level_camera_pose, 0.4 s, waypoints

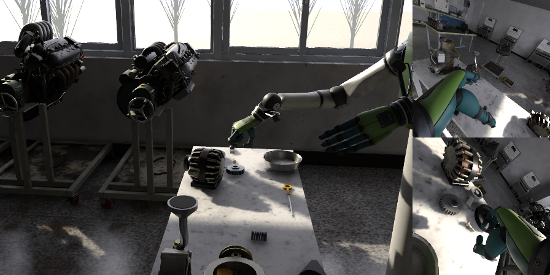R 140 631 1655, -13 99 9, -96 -10 -27, 11, tips 18 29 106, 18 65 108, 6 44 74, -10 40 66, -21 39 60. L 318 347 1018, -63 56 54, 66 3 75, 96, tips 15 12 123, 21 -106 124, 4 -106 125, -13 -107 122, -28 -104 102. Camera 683, 0 33 94, 100 -1 0
R535658664487599509404490473011t500500500i500500500m500500500r500500500l500500500 L579587505437556554566503575096t500500500i500500500m500500500r500500500l500500500

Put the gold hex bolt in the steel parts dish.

R529670661488598514405493469011m500500501l501500500
